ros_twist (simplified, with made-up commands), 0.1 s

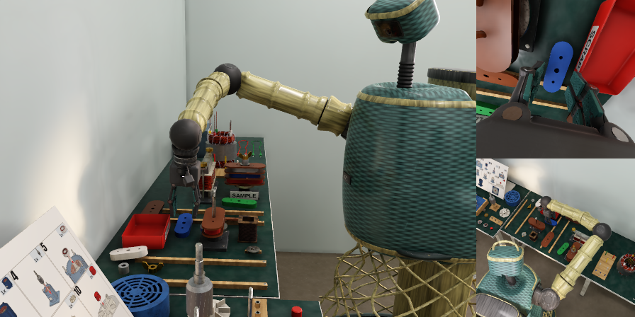R 700 32 68, 3 -13 -99, 99 -15 5, 50. Base. Camera 676 1158 534, -11 -96 -27, -99 11 2

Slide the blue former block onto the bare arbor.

twist: {linear: {x: 0.001, y: -0.001, z: -0.029}, angular: {x: 0.00, y: 0.00, z: 0.00}}
gripper: {position: 0.050}
cmd_vel: {linear: {x: 0.000, y: 0.000}, angular: {z: 0.00}}
